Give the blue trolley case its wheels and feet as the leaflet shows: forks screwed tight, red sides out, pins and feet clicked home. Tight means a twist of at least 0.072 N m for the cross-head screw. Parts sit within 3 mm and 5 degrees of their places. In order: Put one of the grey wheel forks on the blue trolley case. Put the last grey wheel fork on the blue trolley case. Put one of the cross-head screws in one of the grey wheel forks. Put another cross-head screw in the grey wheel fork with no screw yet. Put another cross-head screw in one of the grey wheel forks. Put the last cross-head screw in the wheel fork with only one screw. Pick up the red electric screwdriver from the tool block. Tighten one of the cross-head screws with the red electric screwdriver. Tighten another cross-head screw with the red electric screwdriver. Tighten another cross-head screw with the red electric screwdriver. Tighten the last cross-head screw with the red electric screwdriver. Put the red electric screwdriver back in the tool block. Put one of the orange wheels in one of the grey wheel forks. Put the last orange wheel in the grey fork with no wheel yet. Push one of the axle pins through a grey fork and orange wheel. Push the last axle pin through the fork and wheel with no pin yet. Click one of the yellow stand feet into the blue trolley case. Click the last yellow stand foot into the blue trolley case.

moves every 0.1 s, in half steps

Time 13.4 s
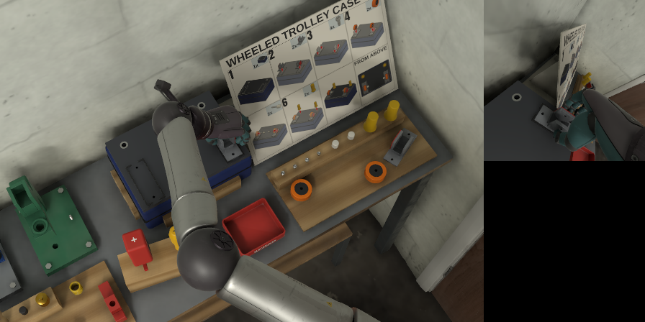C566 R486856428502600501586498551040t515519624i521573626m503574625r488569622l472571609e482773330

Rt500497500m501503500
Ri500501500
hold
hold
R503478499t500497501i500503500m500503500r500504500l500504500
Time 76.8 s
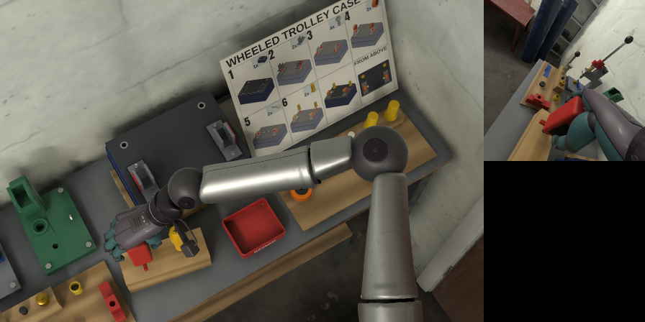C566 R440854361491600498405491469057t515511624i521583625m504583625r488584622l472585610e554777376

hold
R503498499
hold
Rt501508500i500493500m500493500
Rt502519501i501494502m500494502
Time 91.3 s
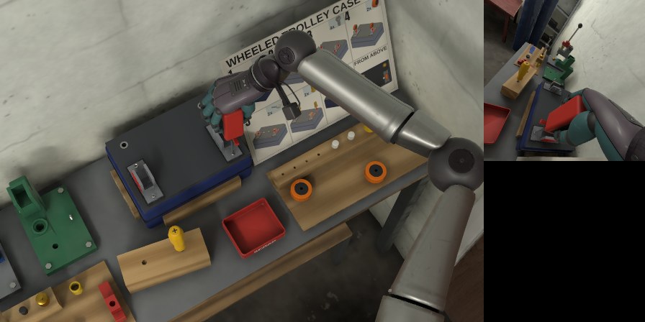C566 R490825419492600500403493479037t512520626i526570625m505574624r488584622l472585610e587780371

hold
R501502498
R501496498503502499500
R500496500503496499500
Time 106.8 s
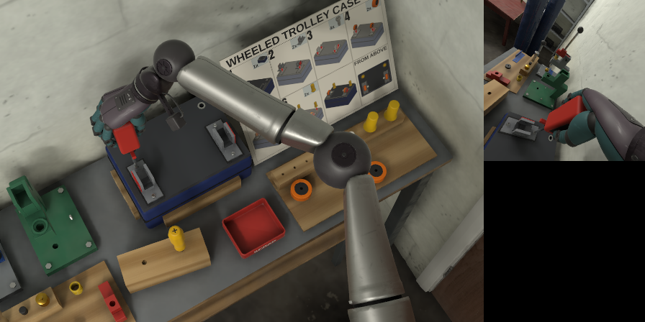C566 R436824412492600501406493467037t515520626i526571625m505573624r488584622l472585610e539781375

R502490497
R502486497500494500500
R503484499
R501480498e488504498
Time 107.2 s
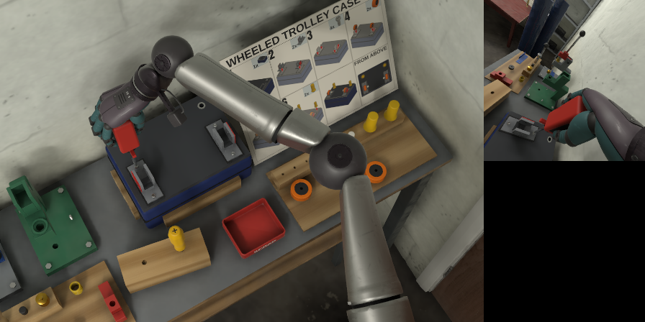C566 R436823412492600501407493464037t515520626i526571625m505573624r488584622l472585610e537781375

hold
R504490497
hold
hold
hold
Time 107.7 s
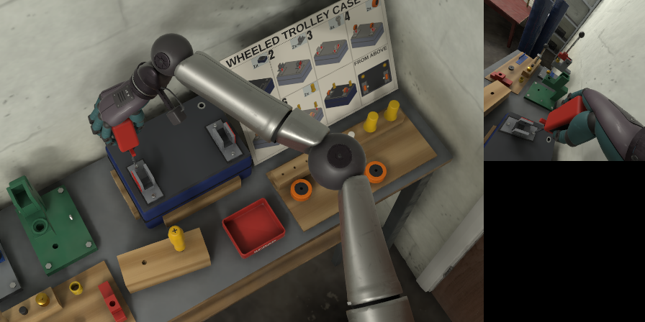C566 R436822412492600501407493464037t515520626i526571625m505573624r488584622l472585610e537782375

R502476497
R504454493
R506428478
R507420458500502500500
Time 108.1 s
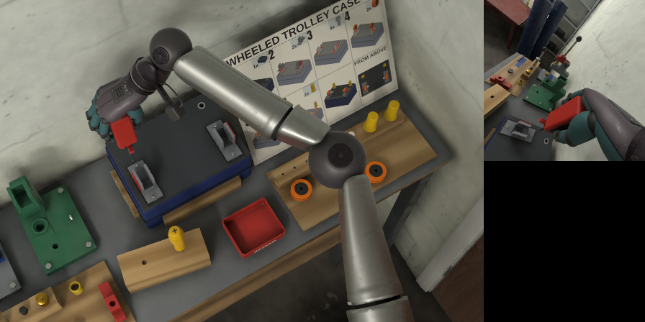C566 R436814410492600501407493464037t515520626i526571625m505573624r488584622l472585610e537779374

R511434431500504500500
R514460407500506500500
R515496387500506500500e572468499
R515522380500506500500
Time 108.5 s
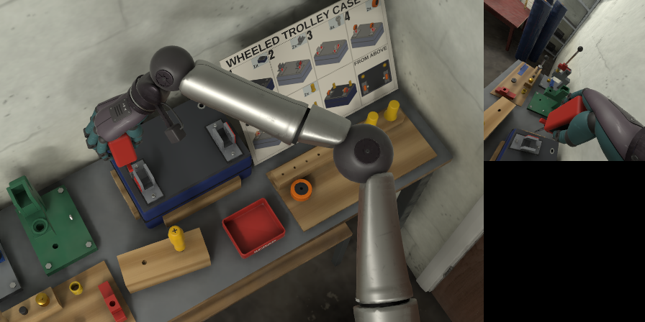C566 R438809395492600502406493467037t515520626i526571625m505573624r488584622l472585610e546770373

R516546378500506500500
R514558382
R515570387499506502500e539486497
R514578393e527490497
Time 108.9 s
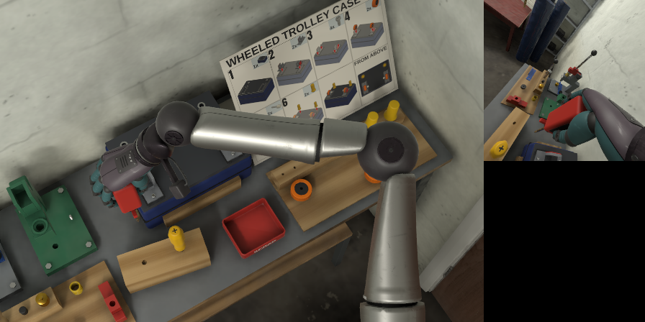C566 R440819375492600502405493470037t515520626i526571625m505573624r488584622l472585610e556766372

R514582407499504502500e515492497
R511580419500504500500e502494497
R507566447e496500500
R506548469
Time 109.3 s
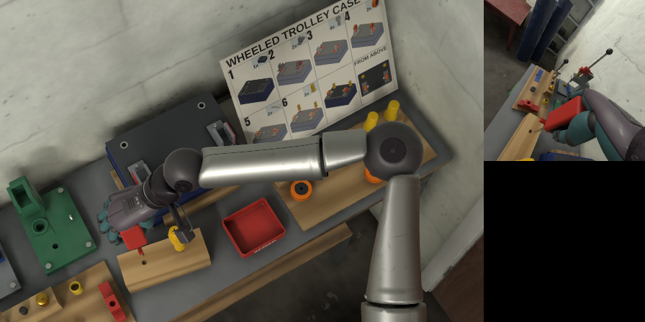C566 R441833362492600502404493472037t515520626i526571625m505573624r488584622l472585610e557765372

R504526489
hold
hold
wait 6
R499506497500498500500
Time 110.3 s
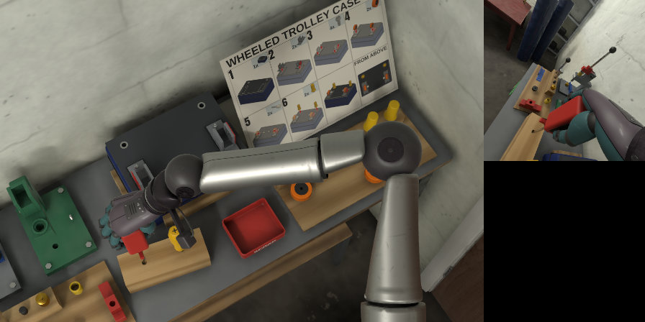C566 R441836362492600502404493472037t515520626i526571625m505573624r488584622l472585610e557766372

R498516495
R498524495502498501500
R500524496
R504516497
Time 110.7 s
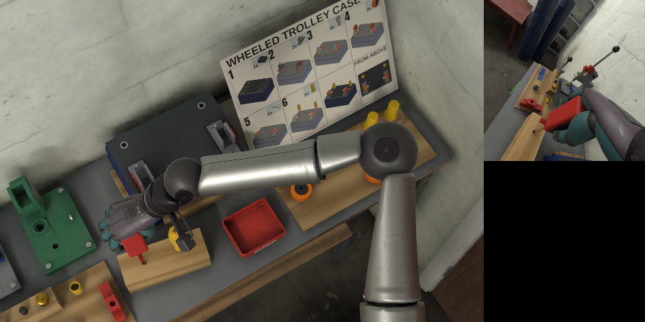C566 R440839361492600503404493471037t515520626i526571625m505573624r488584622l472585610e556767373

hold
hold
hold
hold
R501514498
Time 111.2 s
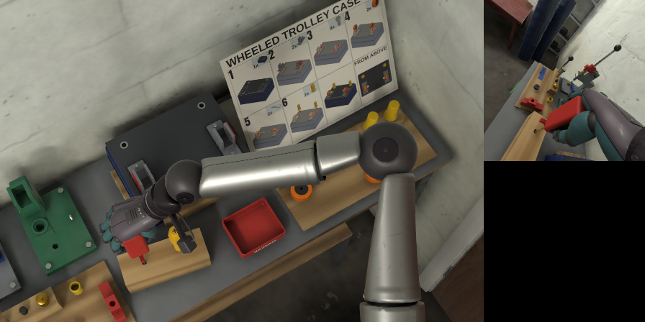C566 R441841361492600503404493471037t515520626i526571625m505573624r488584622l472585610e556767373

R501534498
R501554498
R503558499
R504550497
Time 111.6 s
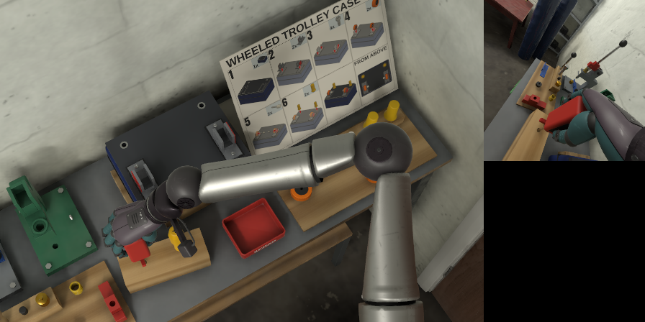C566 R440849361492600503404493471037t516520626i526571625m505573624r488584622l472585610e554770374

R504538497
R504520497
hold
hold
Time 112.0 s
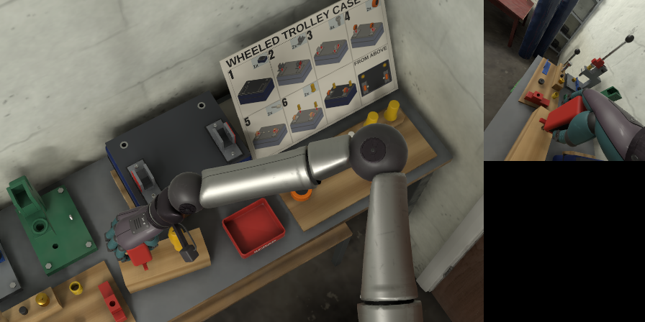C566 R441854361492600503404493471037t516520626i526571625m505573624r488584622l472585610e553772375

hold
R501498498t503519497i498491498m500491497
Rt501507499i499497499m500497499
Rt500499500i500501500m500501500r500501500l500501500
Rt500497500i501503500m500503500r500504500l500503500
R503496499t500495500i501505500m500505500r500506500
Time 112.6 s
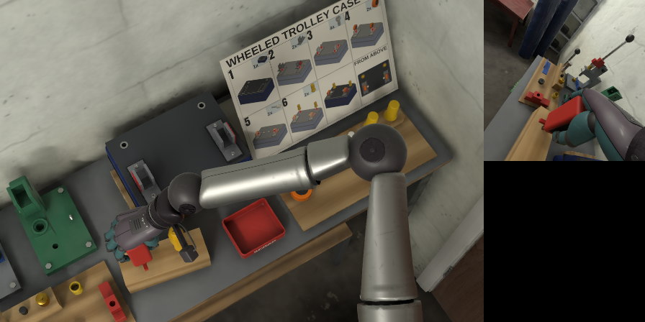C566 R440854361492600503404493471042t515517626i526573625m505575625r488586622l472588609e553773375

Rt500485498i500516500m500516500r500514500l500509497
Rt500486497i497517500m500513500r500508500l500508497
Rt500485497i494506500m499505500r500494500l500497500
Rt500503500i495494500m500495500
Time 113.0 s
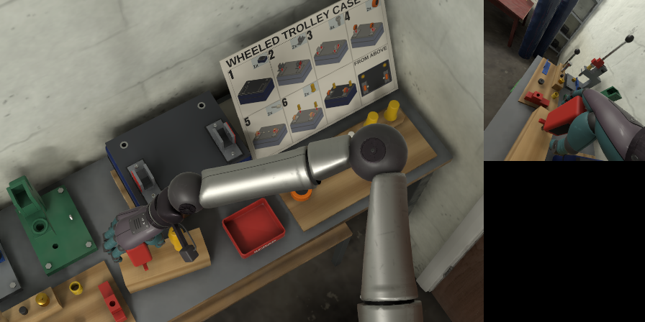C566 R441854361492600503404493471071t515501624i522587625m504587625r488591622l472591608e553772375

Rt500505500i497496500m500496500r500498500l500497501
Rr500497500l500498500
Rt500503500i500502500
hold
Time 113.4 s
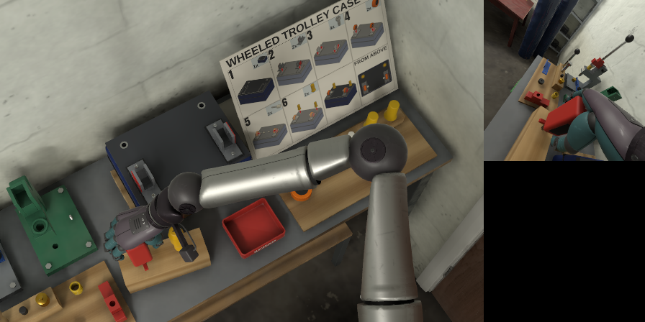C566 R441854361492600503404493471061t515508624i521584625m504584625r488586622l472587609e553772375

Rt500501500
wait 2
R503482499
R503464499e510496499
R503438499
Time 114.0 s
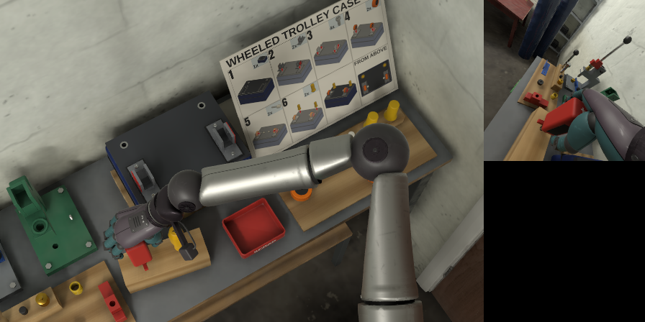C566 R441851361492600503404493471060t515509624i521584625m504584625r488585622l472586609e553772374

R503424499
R501414498
R503416499
R503428499
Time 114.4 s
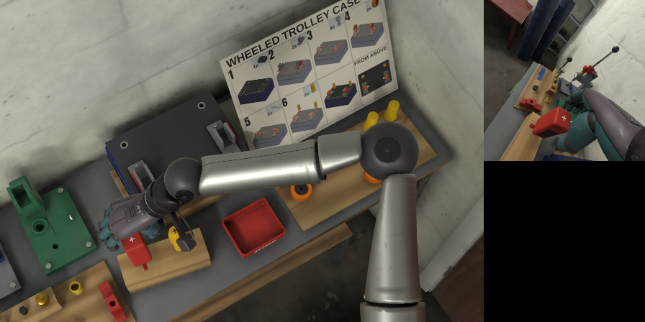C566 R441837362492600503404493471060t515509624i521584625m504584625r488585622l472586609e556767372

R503444499
R501464498
hold
hold
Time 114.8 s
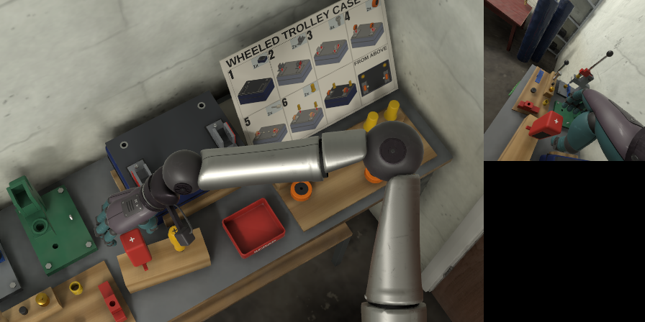C566 R441831362492600503404493471060t515509624i521584625m504584625r488585622l472586609e557764371

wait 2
Ri500501500
Rt500495501i499507501m500487496r500494498l500499501
Rt500487501i497514501m500468480r500475489l502484500
Rt500482499i495518498m501462461r502458466l506458486
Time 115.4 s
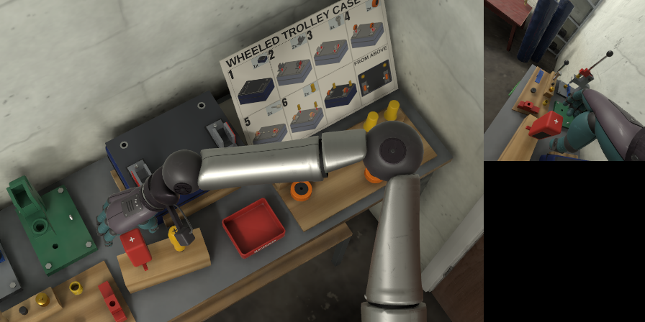C566 R441831362492600503404493471062t515501625i519595627m504561613r487569616l473577610e557764371

Rt500484498i495514497m502474457r503463452l507453461
Rm502490470r502482459l505470455
Rm501499488r501496477l501493468
Rm500500495l499502487
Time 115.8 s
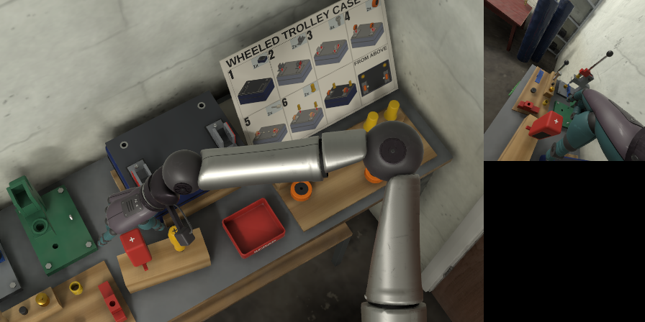C566 R441831362492600503404493471072t515488623i515606624m506544576r490541569l479538565e557764371

Rr500499497l501500496
R507490499t500511501i500483502r500500498l500500496
R512474502503500502500r500500498
R533464511508500502500t500514501i500485501
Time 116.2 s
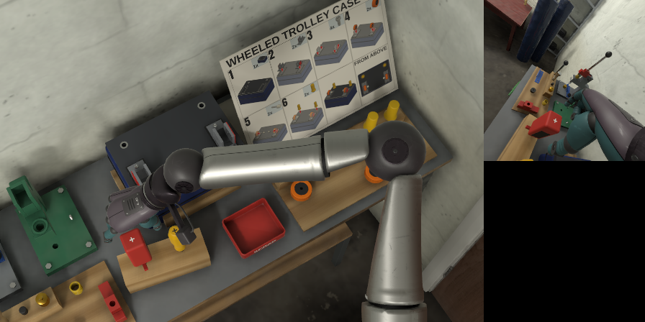C566 R441829362491600504405493471054t515498624i515590626m506544574r490540566l478539560e558763371

R558468523514500503500t500511500i500496500e560484488
R585488536519498504500t500505500i500496500
R604508547522498506500t500505500
R614528550527500506500t500508500i501491500m500499499r500500499l501500499
